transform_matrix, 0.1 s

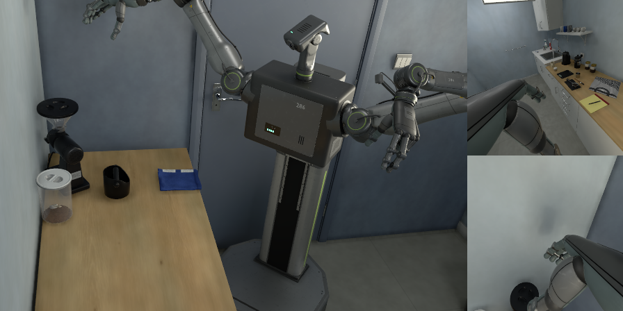R 472 -618 637, 50 -18 -85, 20 -93 31, 95, tips 18 0 149, 25 112 149, 5 113 149, -15 113 145, -33 114 127. L 436 414 524, 29 -28 -92, -76 -65 -4, 114, tips 18 13 147, 28 -124 148, 8 -124 149, -12 -48 79, -26 -46 71. Camera 1806 666 1300, -75 -39 -53, -52 85 10
right matrix: 0.846 0.198 0.495 0.472 0.323 -0.929 -0.180 -0.618 0.425 0.312 -0.850 0.637; gripper: 0.095; thumb: 0.018 0.000 0.149; index: 0.025 0.112 0.149; middle: 0.005 0.113 0.149; ring: -0.015 0.113 0.145; little: -0.033 0.114 0.127
left matrix: 0.589 -0.755 0.287 0.436 -0.703 -0.654 -0.279 0.414 0.398 -0.037 -0.917 0.524; gripper: 0.114; thumb: 0.018 0.013 0.147; index: 0.028 -0.124 0.148; middle: 0.008 -0.124 0.149; ring: -0.012 -0.048 0.079; little: -0.026 -0.046 0.071

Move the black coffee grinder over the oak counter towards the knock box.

right matrix: 0.829 0.362 0.426 0.501 0.482 -0.848 -0.218 -0.628 0.282 0.386 -0.878 0.574; gripper: 0.092; thumb: 0.018 0.003 0.149; index: 0.025 0.111 0.149; middle: 0.005 0.112 0.149; little: -0.033 0.114 0.128
left matrix: 0.589 -0.755 0.288 0.436 -0.703 -0.655 -0.278 0.414 0.399 -0.039 -0.916 0.524; little: -0.025 -0.046 0.071
